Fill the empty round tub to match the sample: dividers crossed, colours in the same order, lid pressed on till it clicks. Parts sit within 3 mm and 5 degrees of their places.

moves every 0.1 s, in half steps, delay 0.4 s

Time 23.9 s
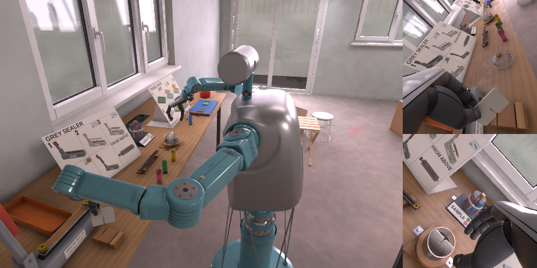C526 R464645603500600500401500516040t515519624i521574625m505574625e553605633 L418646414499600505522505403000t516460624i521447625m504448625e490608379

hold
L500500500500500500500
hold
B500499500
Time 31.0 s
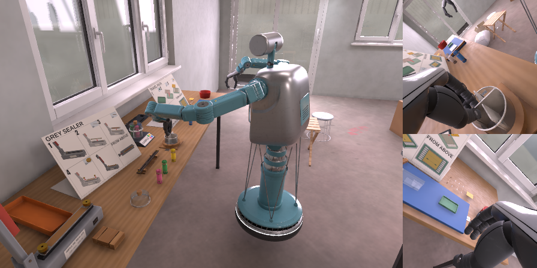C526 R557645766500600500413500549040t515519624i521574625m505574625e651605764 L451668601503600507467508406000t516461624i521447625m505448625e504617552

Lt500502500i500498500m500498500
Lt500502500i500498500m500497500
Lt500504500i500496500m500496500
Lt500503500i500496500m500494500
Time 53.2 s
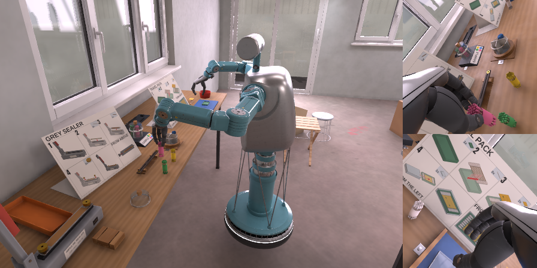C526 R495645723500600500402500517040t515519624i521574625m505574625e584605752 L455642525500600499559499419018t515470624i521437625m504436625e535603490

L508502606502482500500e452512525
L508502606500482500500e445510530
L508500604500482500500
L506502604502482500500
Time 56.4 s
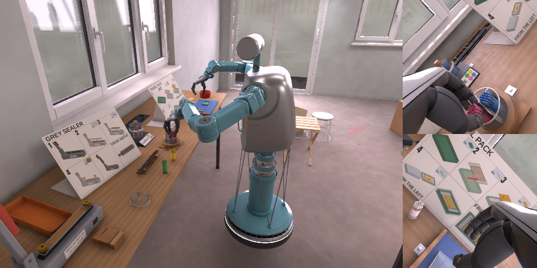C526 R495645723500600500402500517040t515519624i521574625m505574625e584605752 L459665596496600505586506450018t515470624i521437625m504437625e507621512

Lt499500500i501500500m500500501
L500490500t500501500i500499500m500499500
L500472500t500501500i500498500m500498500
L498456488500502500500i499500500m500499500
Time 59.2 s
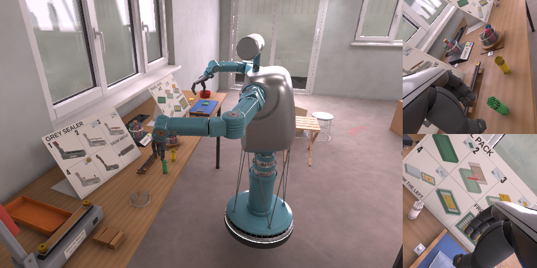C526 R495645723500600500402500517040t515519624i521574625m505574625e584605752 L453657518500600500549500413036t515478624i521428625m504428625e532606491

L511540522t500495499i500504499m500503499
L505538509t500497500i500505500m500505500
L502528502500502500500t500497500
Lt500498501i500504501m500504501
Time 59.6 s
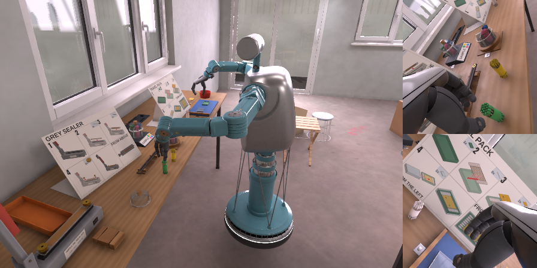C526 R495645723500600500402500517040t515519624i521574625m505574625e584605752 L456662524500600500549500413031t515476624i521431625m504430625e534606490

Lt500498501i500505500m500505500
L500500500t500497500i500506500m500505500
Lt499500500i500507500m500506500
Lt500496499i500502499m500500499
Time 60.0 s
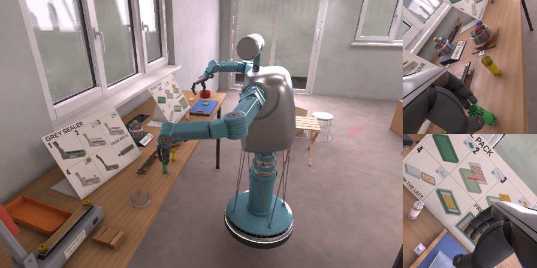C526 R495645723500600500402500517040t515519624i521574625m505574625e584605752 L457668525500600500549500413023t516473624i521435625m504434625e534606490

Lt500491498i500503498m501501499
Lt501486496i500504497
Lt501488497i500506498m500503499
L500488500m500505498
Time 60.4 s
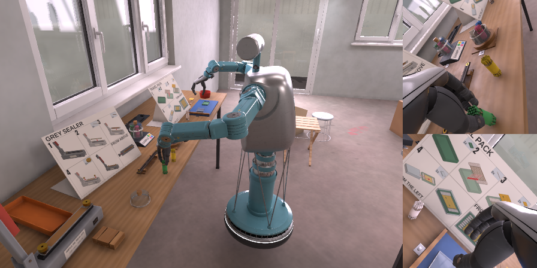C526 R495645723500600500402500517040t515519624i521574625m505574625e584605752 L457668526500600500549500413019t515474625i521441626m504438626e534607490

L500466500i499507498
L500438500
L500414502
L500406514
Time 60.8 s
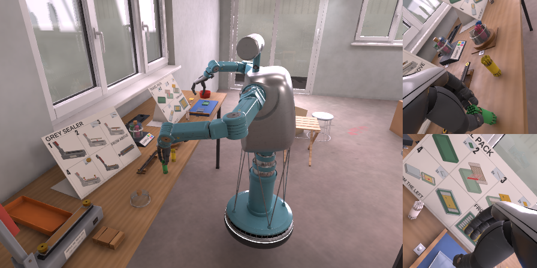C526 R495645723500600500402500517040t515519624i521574625m505574625e584605752 L457667526500600500549500413017t515470624i522439625m504436626e534606490

L497410536
L492434566
L490466592e461504514
L490490606
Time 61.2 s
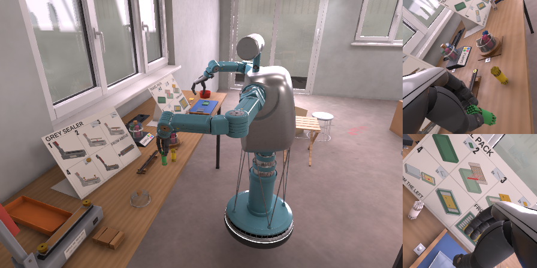C526 R495645723500600500402500517040t515519624i521574625m505574625e584605752 L457651526500600500549500413017t515470624i521440625m504437625e535604490

L490498608
L489504610
L489502610
L489502610
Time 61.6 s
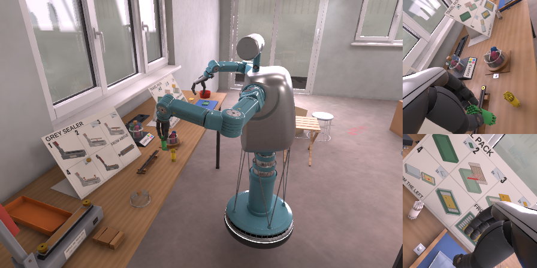C526 R495645723500600500402500517040t515519624i521574625m505574625e584605752 L455642544500600499549500413017t515470624i521440625m504437625e528605493

L491502610
L490502606e444506548
L491502600502498500500
L491502586
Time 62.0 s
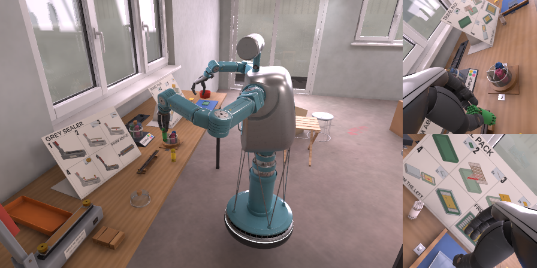C526 R495645723500600500402500517040t515519624i521574625m505574625e584605752 L453643568500600500549499413017t515470624i521440625m504437625e516609501

L494500564
L496500538
L500500516
hold
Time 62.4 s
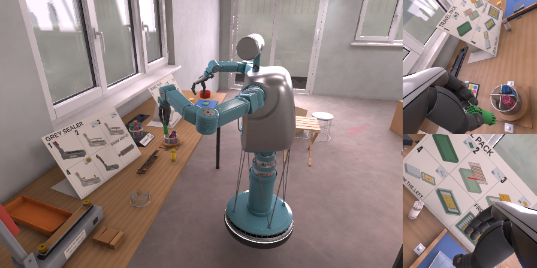C526 R495645723500600500402500517040t515519624i521574625m505574625e583605752 L451643589501600500550500413017t515470624i521440625m504437625e504610512

hold
hold
L502512512500500502500
L504522525498498502500
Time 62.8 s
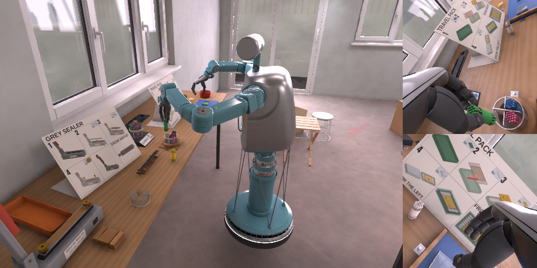C526 R495645723500600500402500517040t515519624i521574625m505574625e584605752 L451643594500600500550500413017t515470624i521440625m504437625e502611515

L505528523
L502528510
L502528502
L502530500
L500530500
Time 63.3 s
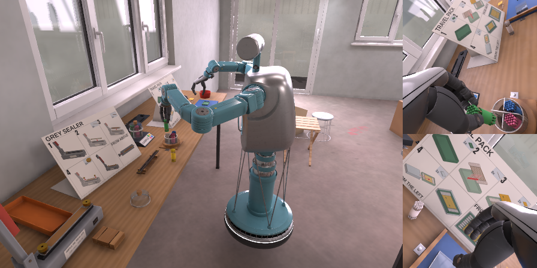C526 R495645723500600500402500517040t515519624i521574625m505574625e584605752 L452646597500600499550500414017t515470624i521440625m504437625e501612517

L498532500502500498500
L498536500503500496500
L498540498503500494500
L498538500503500494500
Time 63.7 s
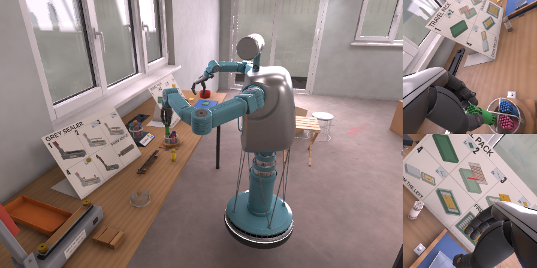C526 R495645723500600500402500517040t515519624i521574625m505574625e584605752 L452652598500600499550500414017t515470624i521440625m504437625e501615517

L498534500503500496500
L498526500502500498500
L498518498
L500510500
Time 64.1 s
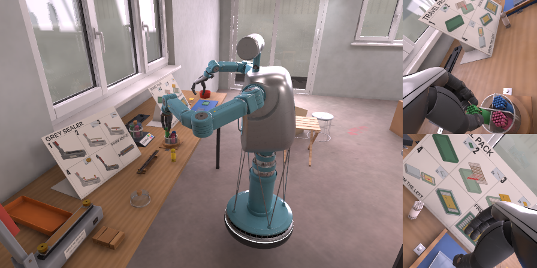C526 R495645723500600500402500517040t515519624i521574625m505574625e584605752 L452660598503600501550500414017t515470624i521440625m504437625e502618517

hold
hold
Lt501495499i500503499m500503499
Lt501500500i500500501m500501500
